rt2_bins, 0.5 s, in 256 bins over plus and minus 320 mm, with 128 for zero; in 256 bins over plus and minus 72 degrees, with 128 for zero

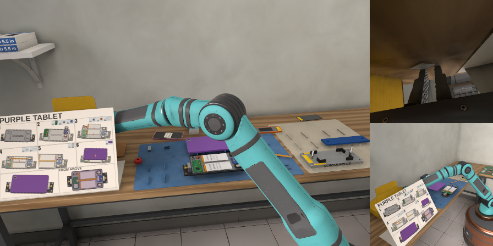R 668 892 13, 8 78 -62, -100 10 0, 13. Base. Camera -385 520 614, 89 -13 -43, -16 -99 -5

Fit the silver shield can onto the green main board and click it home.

0 127 113 128 125 128 129 225 128 128 128
